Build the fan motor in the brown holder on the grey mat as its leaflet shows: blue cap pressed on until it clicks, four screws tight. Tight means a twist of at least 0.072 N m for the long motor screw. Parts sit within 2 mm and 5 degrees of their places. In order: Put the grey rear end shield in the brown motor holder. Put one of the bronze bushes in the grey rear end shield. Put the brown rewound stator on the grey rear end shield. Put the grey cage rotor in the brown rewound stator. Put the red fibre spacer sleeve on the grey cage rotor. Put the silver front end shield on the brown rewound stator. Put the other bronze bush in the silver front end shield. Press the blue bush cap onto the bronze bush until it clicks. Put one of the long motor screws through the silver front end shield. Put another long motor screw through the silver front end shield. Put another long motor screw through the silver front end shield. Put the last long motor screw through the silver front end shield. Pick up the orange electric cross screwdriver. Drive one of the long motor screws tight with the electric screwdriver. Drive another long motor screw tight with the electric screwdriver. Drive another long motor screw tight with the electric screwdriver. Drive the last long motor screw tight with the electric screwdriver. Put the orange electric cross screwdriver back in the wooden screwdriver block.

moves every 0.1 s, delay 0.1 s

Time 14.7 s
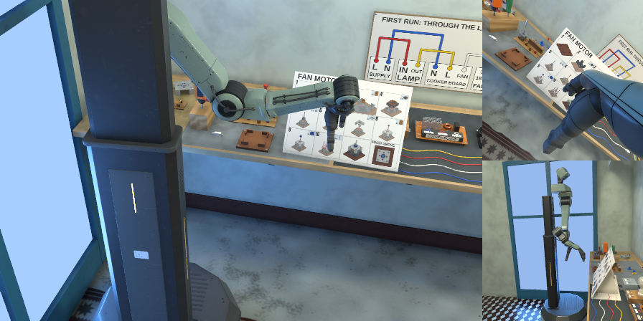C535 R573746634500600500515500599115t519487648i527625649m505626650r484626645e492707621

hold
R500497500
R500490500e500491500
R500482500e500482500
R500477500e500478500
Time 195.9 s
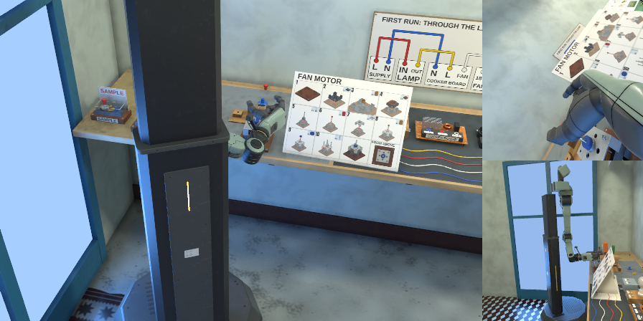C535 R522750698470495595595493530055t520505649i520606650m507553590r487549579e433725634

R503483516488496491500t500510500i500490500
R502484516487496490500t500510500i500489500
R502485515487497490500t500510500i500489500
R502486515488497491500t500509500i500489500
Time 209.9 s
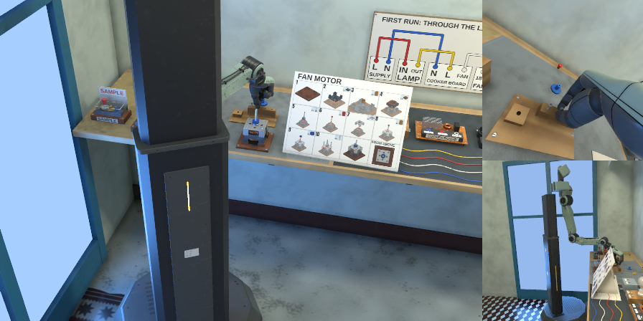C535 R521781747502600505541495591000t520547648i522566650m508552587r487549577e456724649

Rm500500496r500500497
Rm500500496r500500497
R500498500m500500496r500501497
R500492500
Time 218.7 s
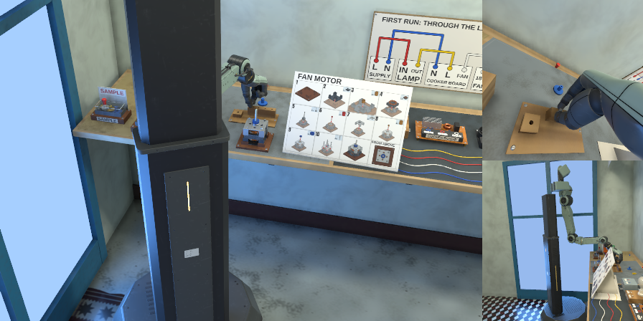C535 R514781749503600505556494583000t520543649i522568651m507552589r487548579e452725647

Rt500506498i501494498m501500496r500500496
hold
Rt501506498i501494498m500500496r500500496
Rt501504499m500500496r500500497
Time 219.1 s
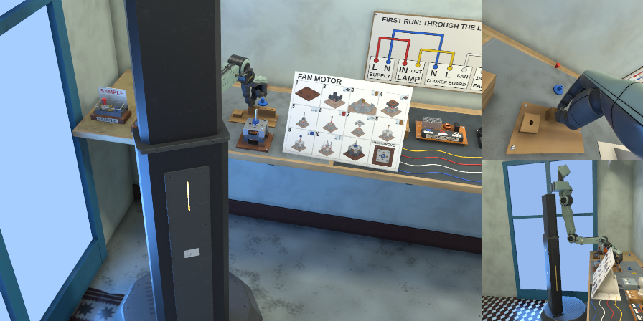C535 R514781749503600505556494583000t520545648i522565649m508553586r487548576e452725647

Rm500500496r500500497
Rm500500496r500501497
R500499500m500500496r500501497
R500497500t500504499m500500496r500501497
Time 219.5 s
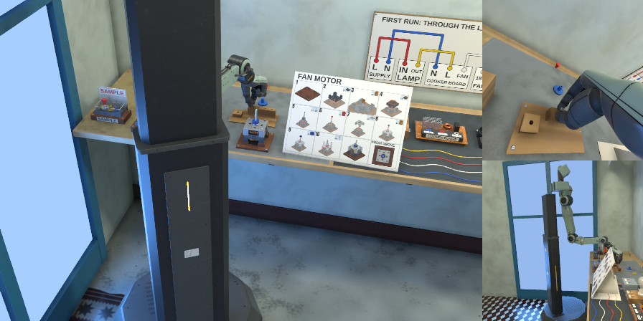C535 R514781749503600505556494583000t520545648i522565649m508553581r487549572e452725647

R500495500
R500494500m500501498r500501498
R500495500
R499496500
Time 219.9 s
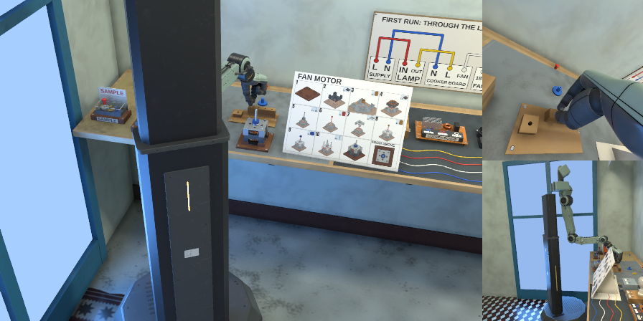C535 R514779749503600505556494583000t520545648i522565649m508553577r487550569e452725647

hold
hold
hold
R500492500
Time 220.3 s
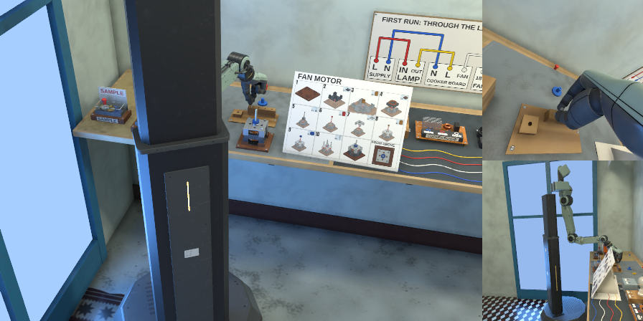C535 R514778749503600505556494583000t519545648i522565649m508554577r487550568e452725647

R500483499
R500472498499501500500
R500465495499503500500
R499461489500507500500
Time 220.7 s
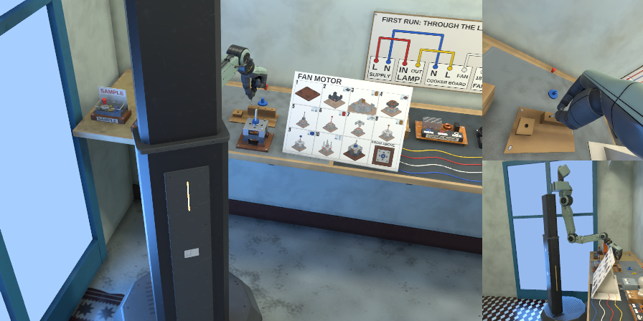C535 R514769748503600504557495582000t519545648i522565649m508554577r487550568e452725647

R497462481500512500500
R497468477500515500500
R497477475500516500500
R497483475500516501500
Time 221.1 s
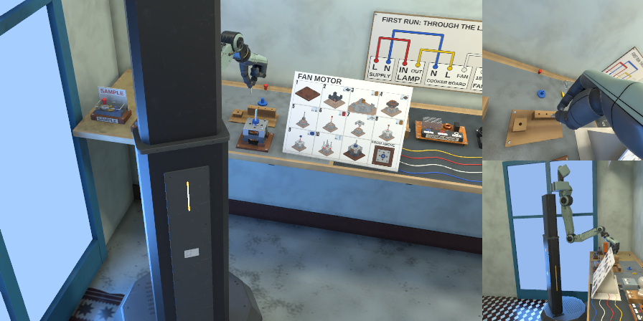C535 R513754739505600505571494570000t519545648i522565649m508554577r487550568e449725644

R497487475499516501500
R497490475499517500500
R497493474499517500500
R497495474499516500500
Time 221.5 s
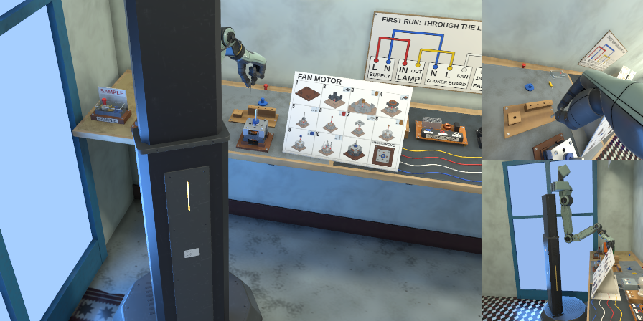C535 R511748728505600504586494550000t519545648i522565649m508554577r487550568e446725638

R496497475500516500500
R497498475500516500500
R497500475499516500500
R497502475499517500500
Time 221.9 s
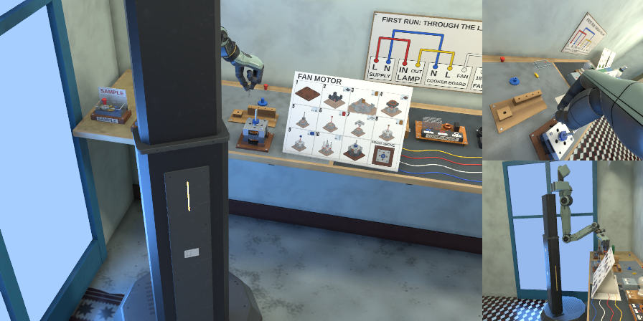C535 R510747717506600503596494528000t519545648i522565649m508554577r487550568e443726633

R497503474499517500500
R497506474499516500500
R497508475500516499500
R497511475500516500500
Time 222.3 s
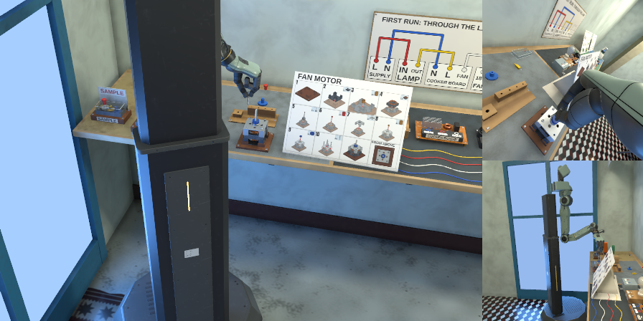C535 R508749706507600501600493504000t519545648i522565649m508554577r487550568e441725628

R497514476499516500500
R497518478499514500500
R498521483500511500500t502505499r500501500
R499520489500507500500
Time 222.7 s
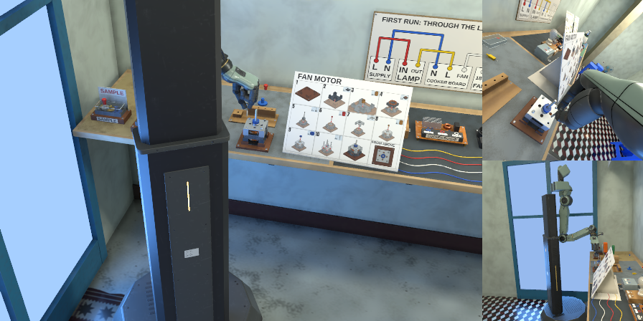C535 R507756696507600500598493481000t519545648i522565649m508554577r487550568e438725623

R499516495499504500500
R500509498
R500503500500500500500
hold
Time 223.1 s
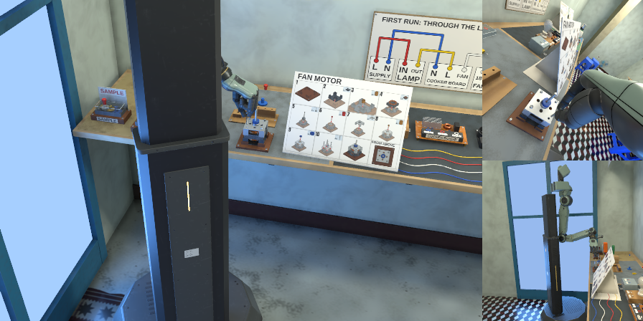C535 R507761693507600499597493476000t520546648i522565649m508554577r487551568e437724621

hold
R500503499500500501500
R501507499499500502500
R501507500
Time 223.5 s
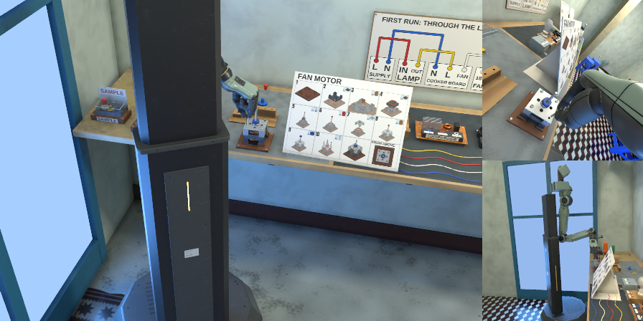C535 R507762693506600499597494476000t520546648i522565649m508554577r487551568e437724620

R500504501500500501500
R500502500
R500502500
R500503500
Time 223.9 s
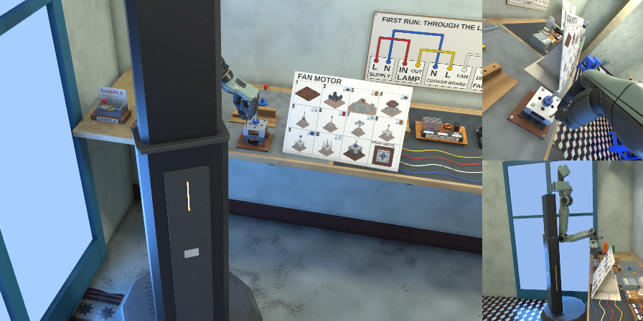C535 R507764693505600499597495476000t520546648i522565649m508554577r487551568e437724621

R500504500
hold
hold
hold
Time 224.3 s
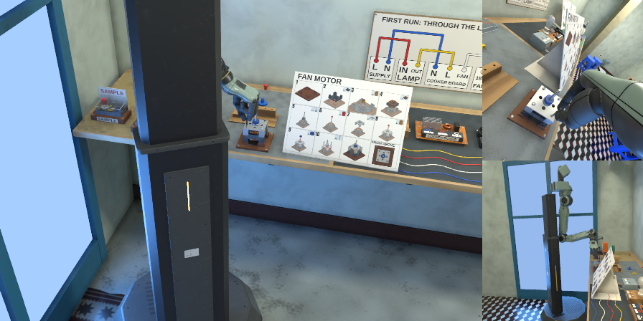C535 R507765693505600499597495476000t520546648i522565649m508554577r487551568e437724621

R500507500
R500513500t500504499
R500513500
R500509500
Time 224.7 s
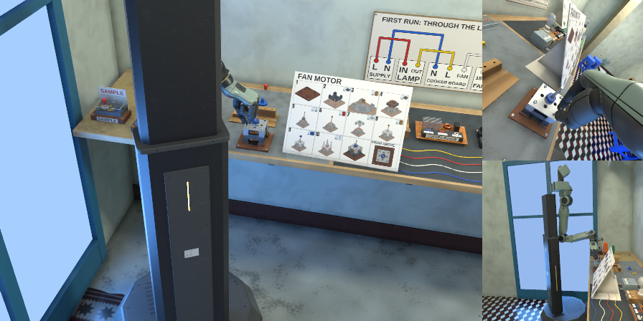C535 R507769693505600499597495476000t520545648i522565649m508554577r487551568e437724620

R500507499
R500504500
R500502500
hold
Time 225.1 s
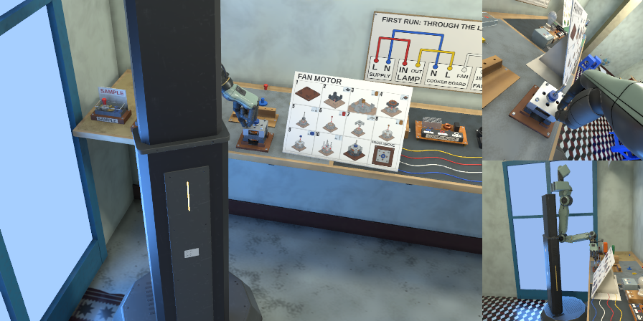C535 R507772693505600499597495476000t520545648i522565649m508554577r487551568e437724620

hold
hold
Rt500503499i500498499
Rt500501500i500499500
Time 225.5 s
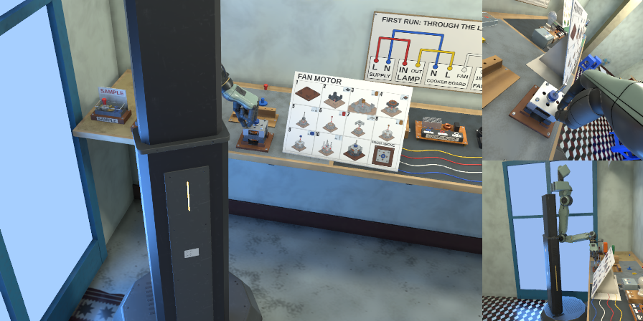C535 R507772693505600499597495476000t520545648i522565649m508554577r487551568e437724620

Rt500499500i500501500
hold
Rt500499500i500501500
Rt501498500i500502500
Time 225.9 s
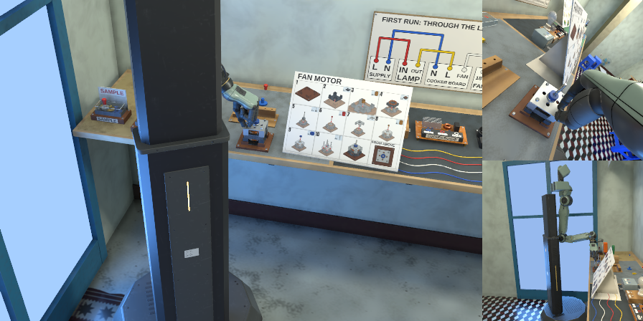C535 R507772693505600499597495476000t519544648i522566649m508554577r487551568e437724620

Rt500496500i499504500
Ri499504500m500500501r500499501
Ri499504500m500501504r500498505
Rt500499500i500503500m500501505r500499506
